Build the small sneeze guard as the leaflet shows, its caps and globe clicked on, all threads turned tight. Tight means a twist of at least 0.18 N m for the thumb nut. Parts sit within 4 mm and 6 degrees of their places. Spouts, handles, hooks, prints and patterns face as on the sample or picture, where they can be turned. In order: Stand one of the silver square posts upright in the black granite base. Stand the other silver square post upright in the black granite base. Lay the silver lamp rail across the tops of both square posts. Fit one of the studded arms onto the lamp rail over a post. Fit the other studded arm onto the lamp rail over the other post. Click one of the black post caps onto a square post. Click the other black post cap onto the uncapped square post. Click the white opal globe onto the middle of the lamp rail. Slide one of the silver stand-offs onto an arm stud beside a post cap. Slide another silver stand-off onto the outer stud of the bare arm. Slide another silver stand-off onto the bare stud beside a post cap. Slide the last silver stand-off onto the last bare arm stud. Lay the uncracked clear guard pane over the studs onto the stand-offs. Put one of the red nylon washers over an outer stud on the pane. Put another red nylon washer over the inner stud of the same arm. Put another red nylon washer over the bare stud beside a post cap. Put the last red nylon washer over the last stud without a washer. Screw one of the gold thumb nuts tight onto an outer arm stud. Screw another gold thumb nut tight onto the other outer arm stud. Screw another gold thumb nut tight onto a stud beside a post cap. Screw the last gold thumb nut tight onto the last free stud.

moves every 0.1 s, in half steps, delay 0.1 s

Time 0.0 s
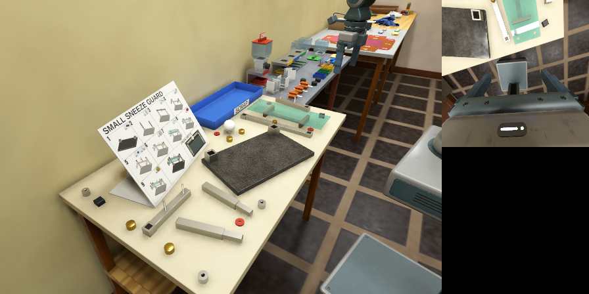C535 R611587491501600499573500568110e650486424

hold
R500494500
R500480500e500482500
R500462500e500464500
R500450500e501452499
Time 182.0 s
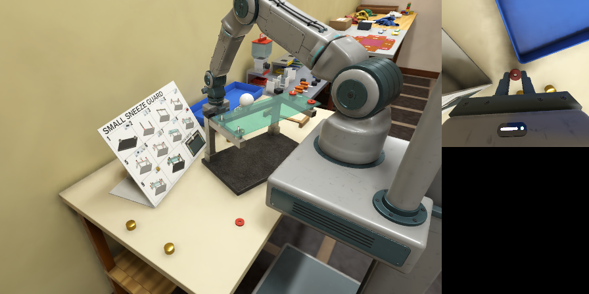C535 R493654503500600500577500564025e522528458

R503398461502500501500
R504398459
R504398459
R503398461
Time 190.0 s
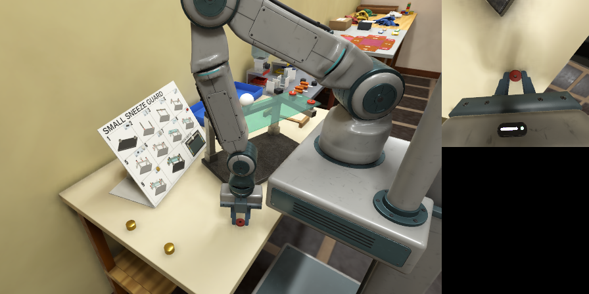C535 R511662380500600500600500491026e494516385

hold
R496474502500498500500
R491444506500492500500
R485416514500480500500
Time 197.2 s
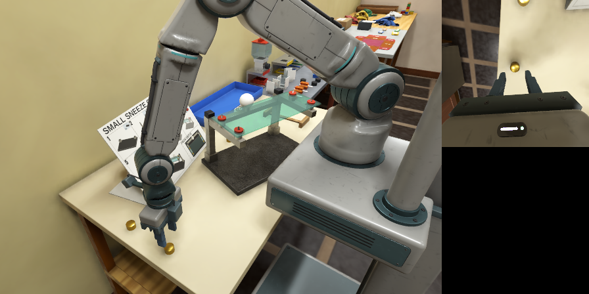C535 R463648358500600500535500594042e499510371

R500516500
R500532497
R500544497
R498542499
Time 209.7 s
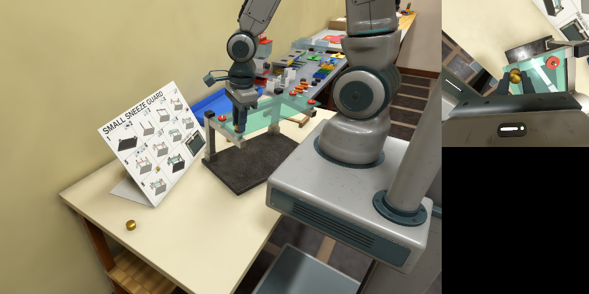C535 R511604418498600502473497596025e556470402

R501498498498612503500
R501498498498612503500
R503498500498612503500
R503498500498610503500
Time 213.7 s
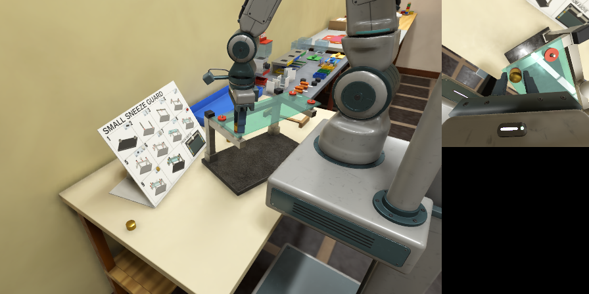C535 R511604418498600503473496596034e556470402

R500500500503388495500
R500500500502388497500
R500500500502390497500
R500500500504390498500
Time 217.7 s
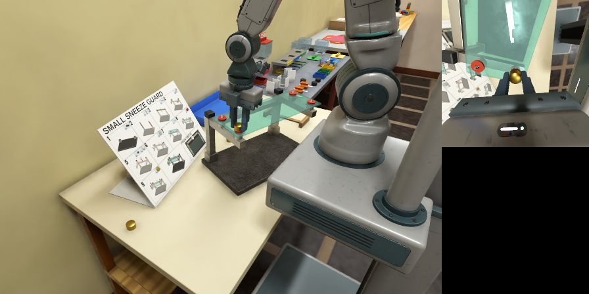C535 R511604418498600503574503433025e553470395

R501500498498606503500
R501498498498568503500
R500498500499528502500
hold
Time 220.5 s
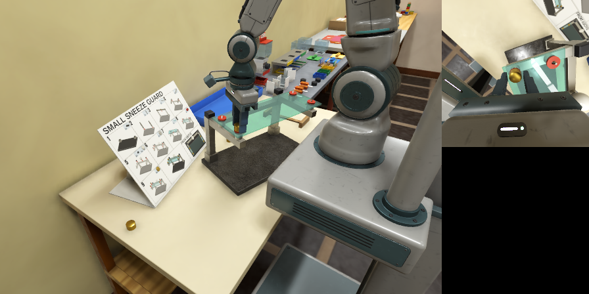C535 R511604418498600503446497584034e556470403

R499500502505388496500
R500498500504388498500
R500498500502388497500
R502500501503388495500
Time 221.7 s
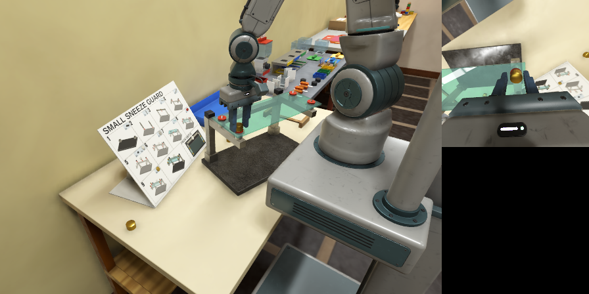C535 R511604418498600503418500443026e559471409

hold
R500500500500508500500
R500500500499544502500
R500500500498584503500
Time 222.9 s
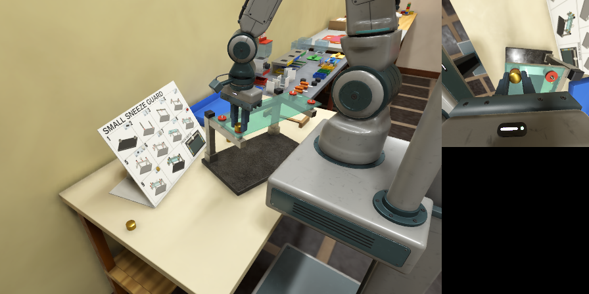C535 R511605418498600503436496577026e556470403

R501498498497612505500
R501498498497612505500
R501500498497612505500
R500500500497612505500
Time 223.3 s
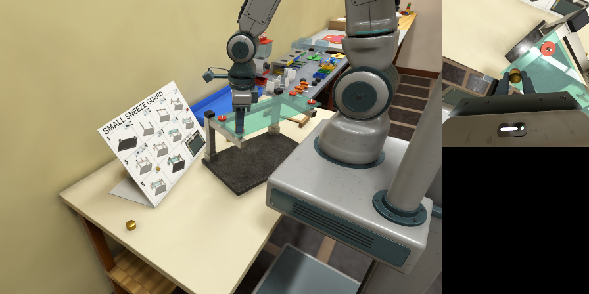C535 R511605418498600503520497598026e555470400

R501498498497612505500
R501498498497612505500
R501498498497612505500
R501500498497614505500
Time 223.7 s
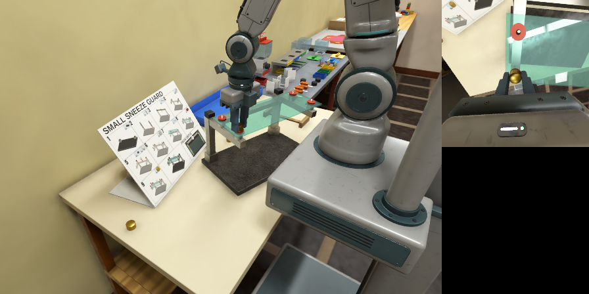C535 R511605418498600503584500555026e554470398

R503500500497616505500
R503500500497618505500
R502500501497618505500
R502500501497620505500
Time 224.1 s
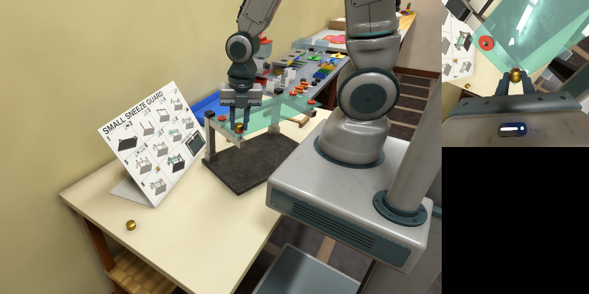C535 R511605418498600503598503481025e553470396

R502500501497622505500
R503500502495622504500
R503500502495620504500
R504500501497612505500
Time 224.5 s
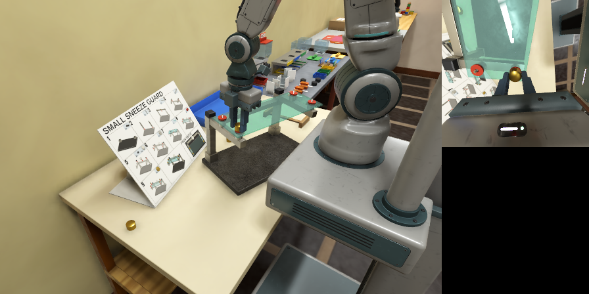C535 R510605418498600503554504416026e552470394

R506500499499576502500
R506500499
R506500499498512499500
hold
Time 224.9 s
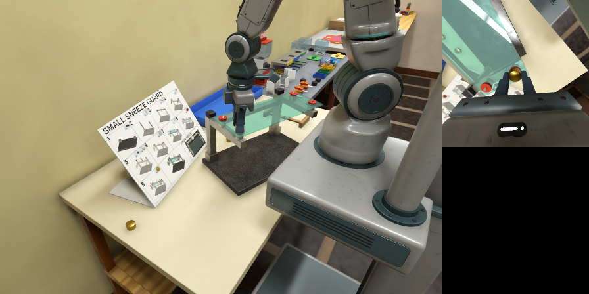C535 R511605418497600504517504402026e552470393

hold
R503500500498506499516
hold
hold
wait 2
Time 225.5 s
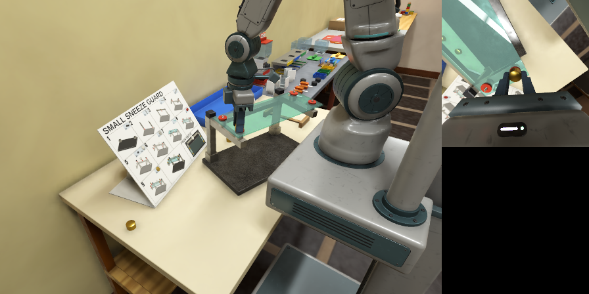C535 R511604418497600503516504401026e552470393

hold
R502500501500502500500
hold
hold
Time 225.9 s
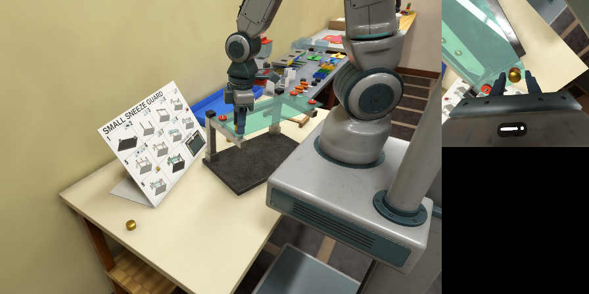C535 R511605418498600503514503401042e552470393

hold
R492472497500496500500
R480446493500492500500
R450440484500476500500
R422458475500462497500
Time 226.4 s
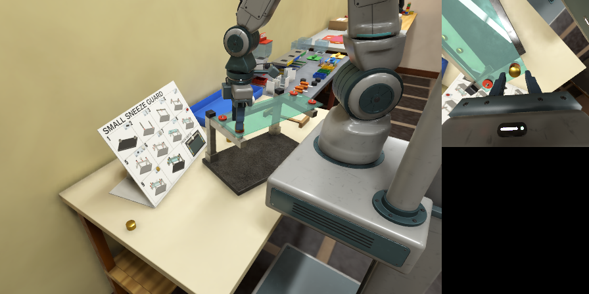C535 R508598417497600503518504402042e558469392

R406490466501452496500
R411518460501448498500
R421542456500446500500
R426554456500444500500
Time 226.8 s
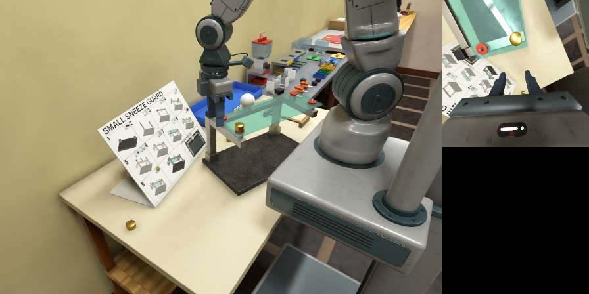C535 R490597410498600503551503414042e544473390

R428564457501444498500
R429568455500446500500
R429568455498446499500
R431568456498446499500
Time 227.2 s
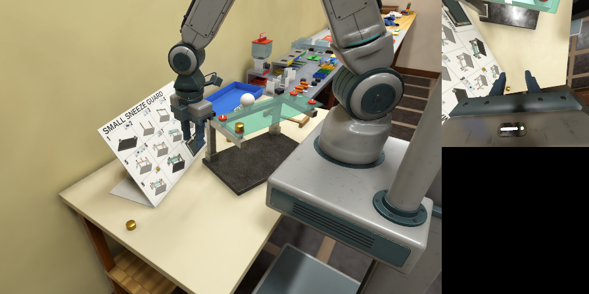C535 R477608402499600502577502436042e530479389

R428568457500446500500
R426566456500446500500
R423566456500446500500e428566505
R423566460500446500500
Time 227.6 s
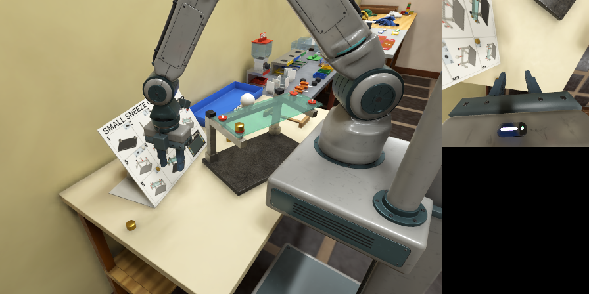C535 R460624392500600501597501475042e510495389

R422568462500446500500
R421568459500446500500
R422566458500448500500
R424562462500450500500
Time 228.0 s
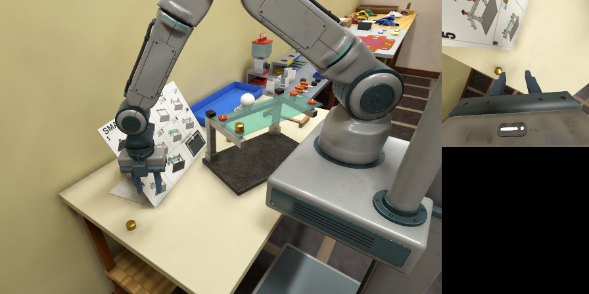C535 R446637385500600501600500509042e499507389

R442548471499460502500
R461532480499474502500
R480516491499486502500
R492508494500494500500
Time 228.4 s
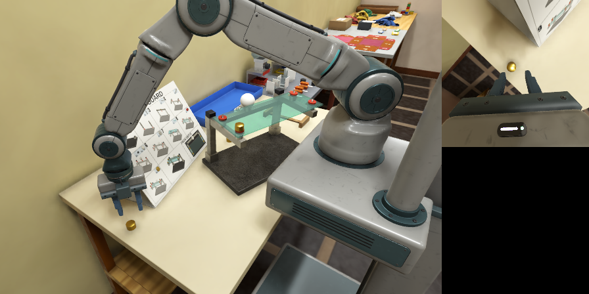C535 R434647378500600500593500537042e491521389

R496502499500498500500
hold
hold
hold
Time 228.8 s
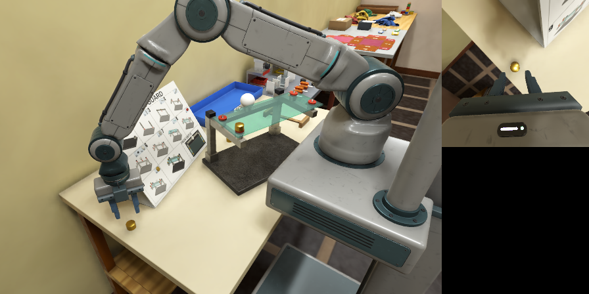C535 R432648378500600500592500540042e490523388

R500516500
R498534499
R498544499
R498542499
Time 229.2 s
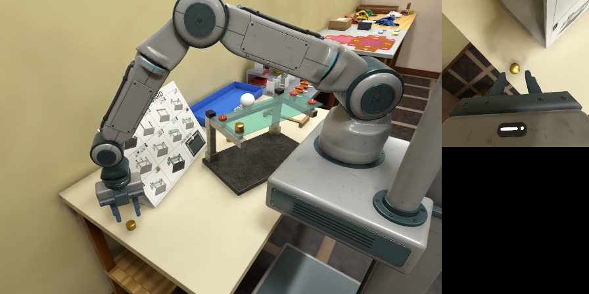C535 R432654377500600500592500539042e488527388

R500540500
R500536500
R500520500
hold
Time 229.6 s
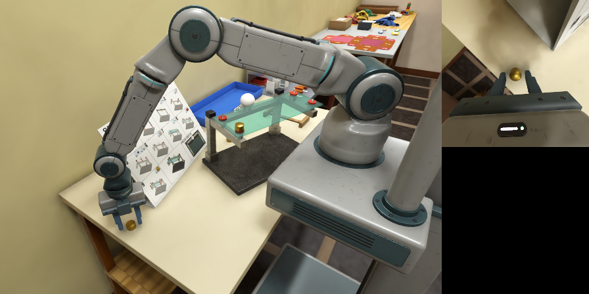C535 R432661377500600500592500539042e487533387

R500498500
R500500500500500500460
hold
hold
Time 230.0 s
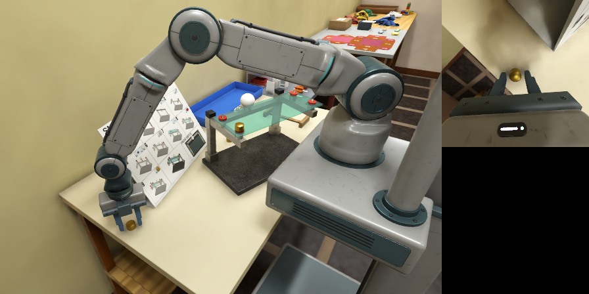C535 R432661377500600500592500539026e487533387

hold
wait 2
R507470505
R518442513500498500500
R542424527500496500500
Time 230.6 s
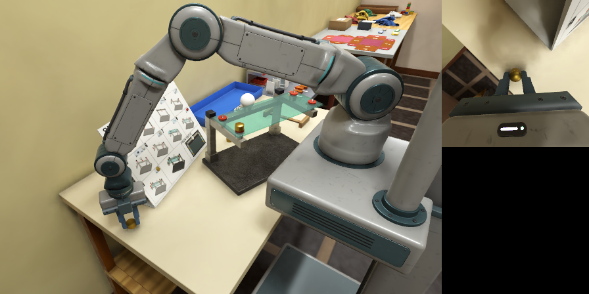C535 R433657378500600500592500540026e487531388

R566428542500494500500
R579428551500492500500
R583430553500492500500e557412540
R584430551501492498500e560418540
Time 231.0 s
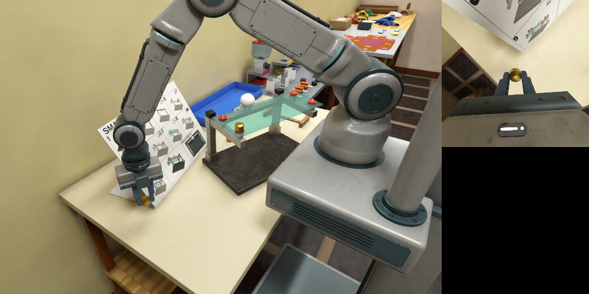C535 R448640388499600500590501544026e499509395

R582432550501492498500
R581430552501492498500
R580430553501492498500
R577430557501492498500
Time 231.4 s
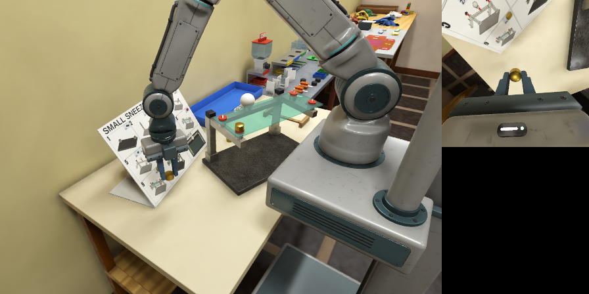C535 R463628397499600501587500549026e509496400

R576430558500492500500
R574428559500492500500
R572428561503492500500
R570428564503492500500
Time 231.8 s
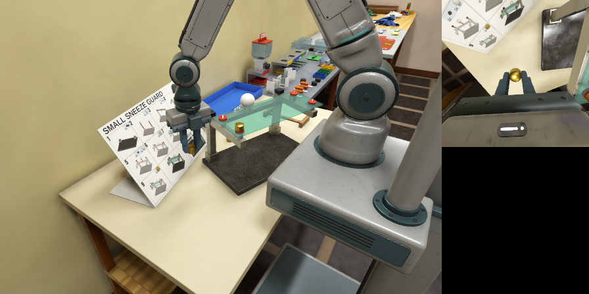C535 R480611410499600501584500555026e532480406

R568428563501492498500
R569428565500492500500
R571432567500492500500
R574442569501492498500
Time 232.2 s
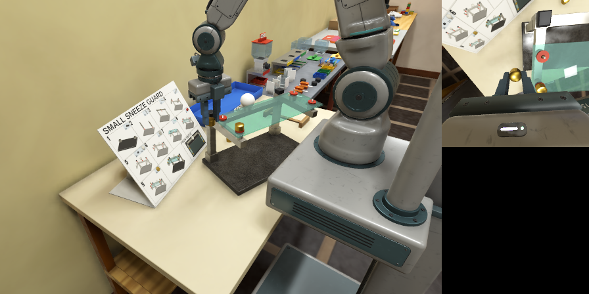C535 R493598422498600502581501559026e547473406

R576454573501492498500
R579468580501492498500
R581482583501492498500
R581496586503492500500
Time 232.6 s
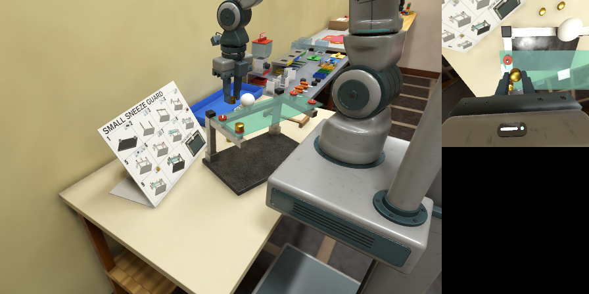C535 R509590437498600502577500563026e561469402

R581504586502494501500
R587508581500494500500
R592508574501492498500
R600510563503492500500
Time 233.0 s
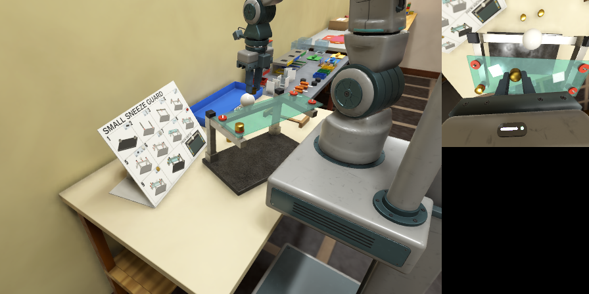C535 R526590454498600502574501567026e566469404

R608510549503492500500
R614508533501492498500
R613508523501492498500
R616508516501494498500
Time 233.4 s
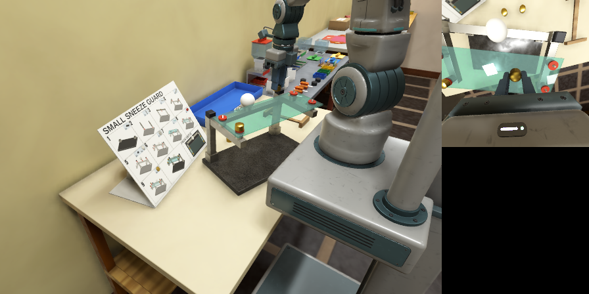C535 R551593463497600503570500572026e572468405

R613508513501494498500
R595506511501494498500
R570504508501494498500
R541502504
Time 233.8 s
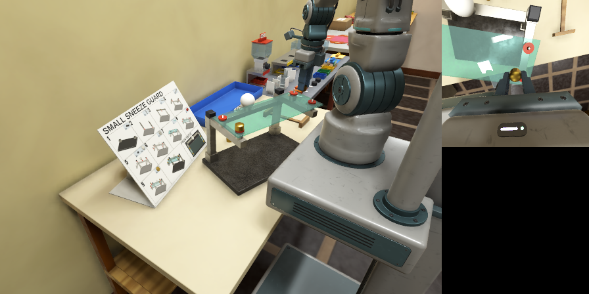C535 R569594465497600503567499574026e575468406

R520502502
hold
R502500501
hold
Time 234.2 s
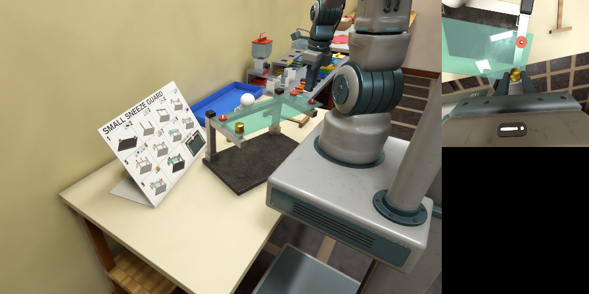C535 R573594466498600503567499575026e576468406

hold
R511512491
R519526484
R519534484
R512532489
R506524495
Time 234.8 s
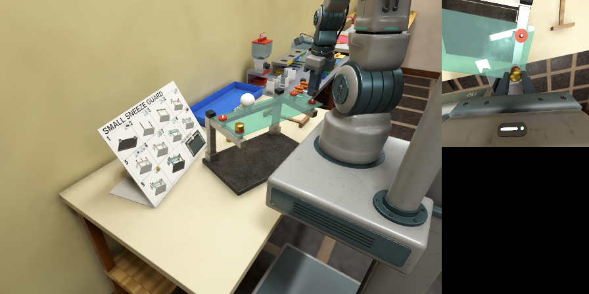C535 R576600463498600503567499575026e576469410

R503518500
R500514500
R499514502
hold
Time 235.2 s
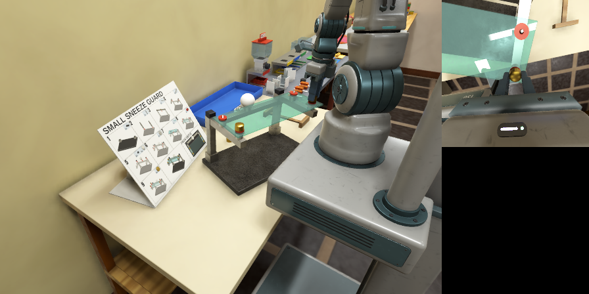C535 R577603463498600503567499575026e576470413

R499508502500500500500
R499506502
hold
hold
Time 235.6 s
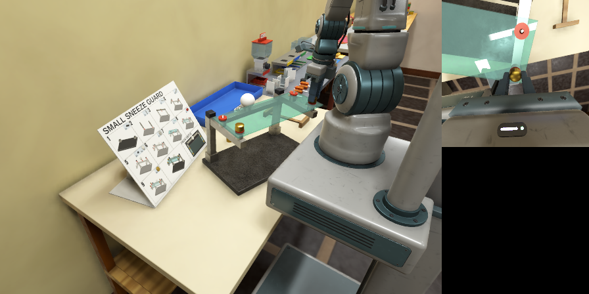C535 R577603462497600504567499575026e577470413

R499504502
R500502500498506499500
R500502500497542500500
R500502500498582503500
R500504500498604503500
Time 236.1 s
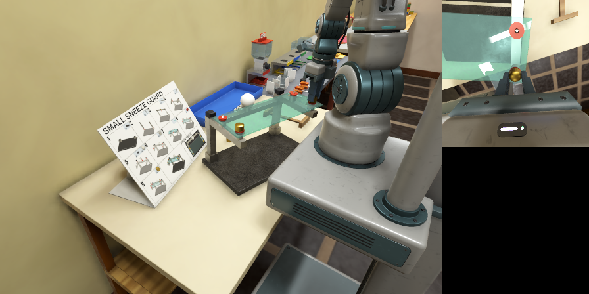C535 R577603462497600504585501553026e576470413

R499504502498608503500
R499502502495610504500
R499504502495610504500
R500504500495610504500e495502504
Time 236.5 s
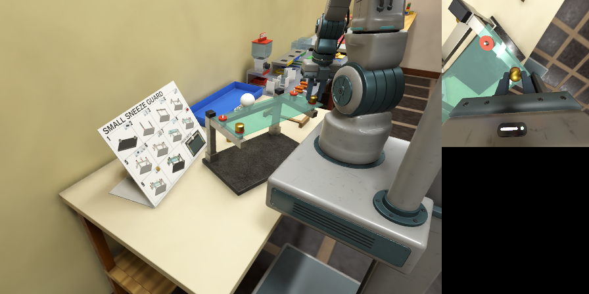C535 R577603462497600504599504489026e574470413

R500504500495608504500
R500504500495608504500
R500504500495610504500
R500504500495610504500
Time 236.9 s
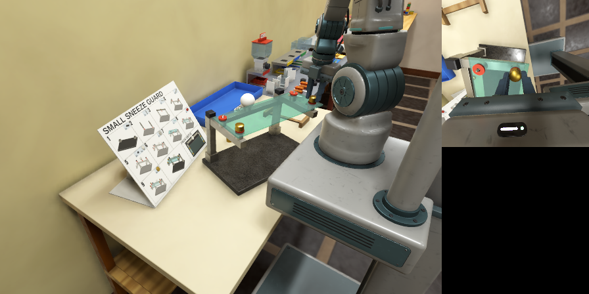C535 R577603463497600504564505424026e573470413

R500504500495610504500
R500504500495610504500
R501504498495610504500
R501504498495608504500
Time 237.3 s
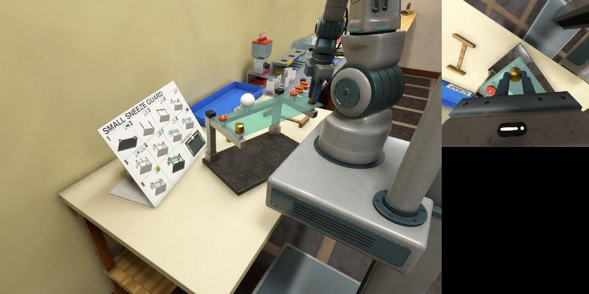C535 R577603463497600504493504400026e570470413

R501504498494608505500
R501504498494610505500
R500502497495604504500
R500502497496568502500
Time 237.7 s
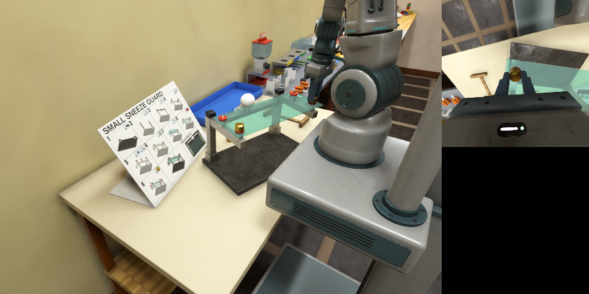C535 R577603463498600504420501439026e565471414

hold
hold
R501502498499500502500
hold
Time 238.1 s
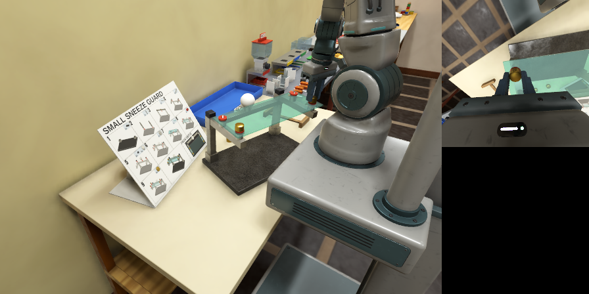C535 R577604463498600504414500449026e564471414

hold
R500502497499500502510
R500502497499500502509
hold
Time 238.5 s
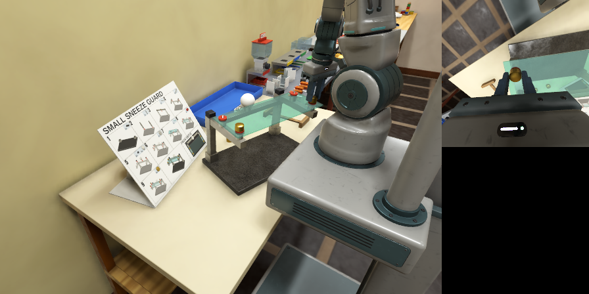C535 R577604463497600504414500449035e565471414

hold
R499500502500494500500
R500500500501456498500
R500500500503414495500
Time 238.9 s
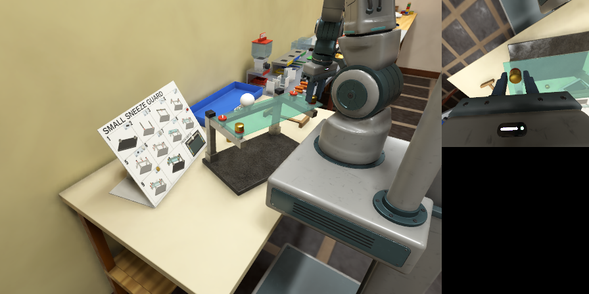C535 R577604463497600504420500440035e565471414

R500500500503392495500
R500500500503388495500
R500500500503388495500
R500500500503388495500
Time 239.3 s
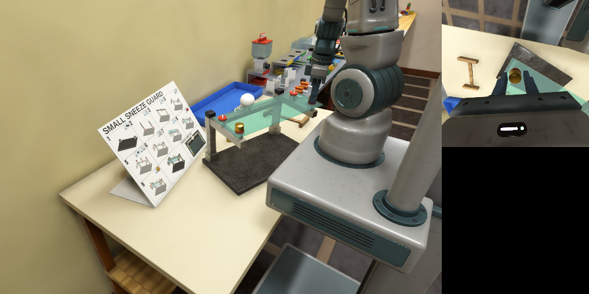C535 R577604463497600504486503401035e569471414

R501500498503388495500
R500500500503388495500
R500500500503388495500
R500500500503388495500
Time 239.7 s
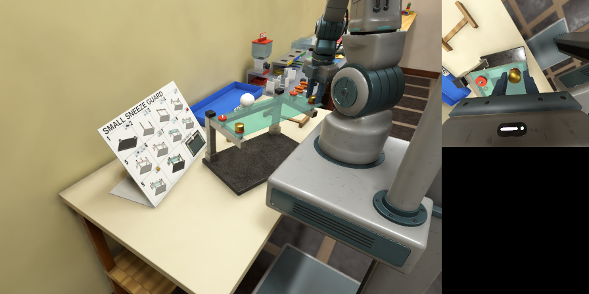C535 R577604463497600504561505421035e572470414

R500500500503388495500
R500500500503388495500
R500498500503388495500
R502500501503388495500
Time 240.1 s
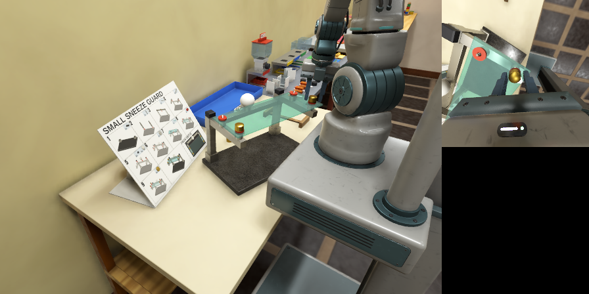C535 R577604463497600504599503488035e574470414

R503500500502388494500
R501500498502388494500
R500500500503388495500
R500500500503388495500
